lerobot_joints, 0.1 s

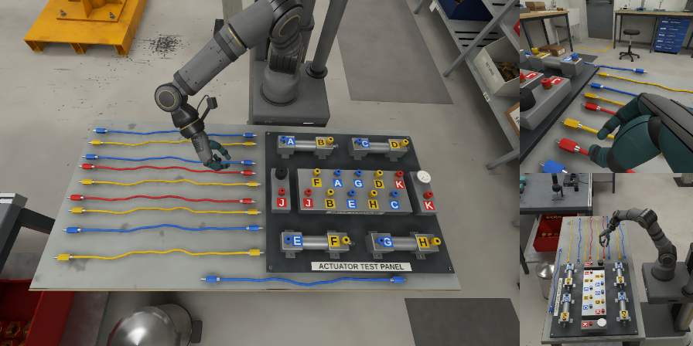R joints 12 29 -44 103 69 80 -64, 424 -173 883, -6 66 -75, 99 -4 -11, 3, tips 13 27 103, 14 49 103, 5 36 62. Torso joints 429. Base. Camera 755 -112 1482, -44 5 -89, 0 100 5
{"j1.pos": 12.2, "j2.pos": 28.8, "j3.pos": -43.7, "j4.pos": 102.9, "j5.pos": 69.4, "j6.pos": 80.2, "j7.pos": -63.9, "grip.pos": 4, "thumb_x.pos": 13.4, "thumb_y.pos": 27.1, "thumb_z.pos": 103.0, "index_x.pos": 14.1, "index_y.pos": 48.8, "index_z.pos": 103.3, "middle_x.pos": 5.1, "middle_y.pos": 36.5, "middle_z.pos": 61.8, "t1.pos": 429.5, "forward.pos": 0.0, "left.pos": 0.0, "turn_left.pos": 0.0}

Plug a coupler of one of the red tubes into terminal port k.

{"j1.pos": 18.1, "j2.pos": 34.0, "j3.pos": -38.1, "j4.pos": 104.5, "j5.pos": 77.9, "j6.pos": 86.8, "j7.pos": -70.7, "grip.pos": 14, "thumb_x.pos": 12.4, "thumb_y.pos": 22.4, "thumb_z.pos": 104.5, "index_x.pos": 12.5, "index_y.pos": 56.5, "index_z.pos": 105.3, "middle_x.pos": 5.3, "middle_y.pos": 36.5, "middle_z.pos": 62.6, "t1.pos": 429.5, "forward.pos": -0.1, "left.pos": 0.1, "turn_left.pos": 0.0}
